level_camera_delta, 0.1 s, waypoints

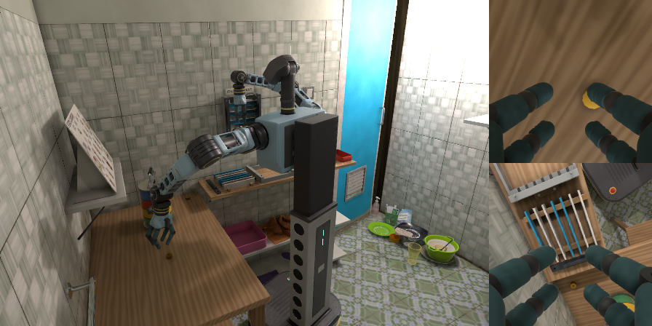R -37 367 1574, 0 100 -1, 8 -1 -100, 22, tips 19 -19 131, 19 19 131, -19 19 131, -19 -19 131. L -379 733 1014, -15 99 -7, 62 15 77, 26, tips 19 21 131, 19 -21 131, -19 -21 131, -19 21 131. Base. Camera 817, -2 37 93, 100 5 0

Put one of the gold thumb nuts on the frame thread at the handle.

R499500500500501500501t500499500i500500500m500499500r500500500 L538522492514493491499t500500500i500499500m500500500r500500500 B500500500
